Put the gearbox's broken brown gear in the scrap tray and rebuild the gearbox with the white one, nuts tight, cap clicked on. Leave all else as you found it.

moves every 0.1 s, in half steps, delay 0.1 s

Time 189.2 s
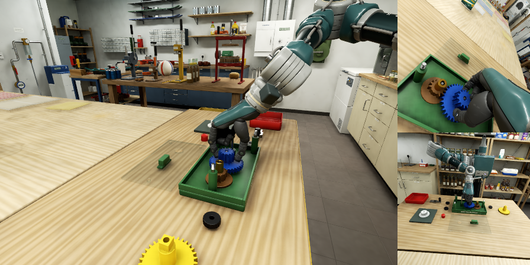C521 R515554366500600500408500539022t516521624i515572626m507544575r490540566l478539560e591475413

Rt499499500i500497499
Rt500506499i501490498m500500499r500500499l501500499
Rt501512498i502483497m500500497r500500497l501500497
Rt502517496i503480495
Rm500500497r500500497l501500497
Rm500500497r500500497l501500498
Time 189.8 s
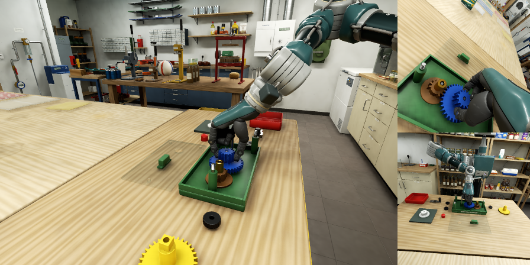C521 R515554366500600500408500539018t515524624i515570626m507544572r490540564l479539557e591475413

R501486498t501515496m500500497l500500498
R501466498m500500497r500500497l500500498
R503450497m500500497l500500498
R503444495m500500497r500501497l500501498
R493446489
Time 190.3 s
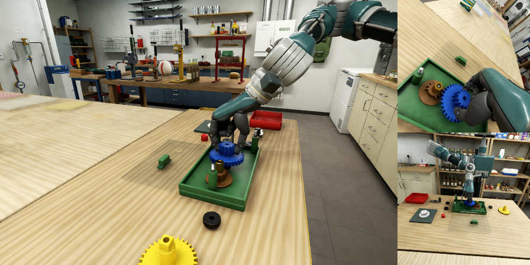C521 R515548366500600500408500539017t515524624i516570625m507544568r490540560l479539554e593472413

R478454481m500500497r500501498l500501498e485470481
R452470468
R429490451t502515496m500501498r499501498l500501499
R415508440
R412514437e408498442
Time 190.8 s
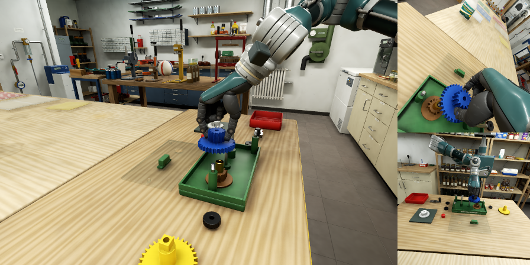C521 R506539360500600500408500539018t515524624i516569625m507544564r490541557l478541551e584466407

R417518438
R419520439
R417526440
R417530440e426530433
R420534443e434532431
